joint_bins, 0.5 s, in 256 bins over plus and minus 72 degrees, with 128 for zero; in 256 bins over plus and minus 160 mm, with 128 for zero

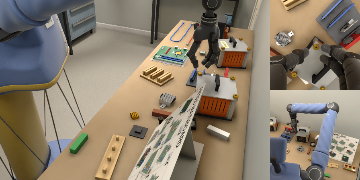R joints 116 24 -116 99 -71 20 147, 793 -87 178, 2 0 -100, 96 28 1, 26, tips 0 -26 177, 15 23 178, -15 23 178. Torso joints 649. Base. Camera 463 -979 662, 4 82 -57, 100 -4 1

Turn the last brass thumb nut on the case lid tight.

136 136 129 148 134 114 112 59 128 124 128 128 133 128 128 131 128 128 128 128 128
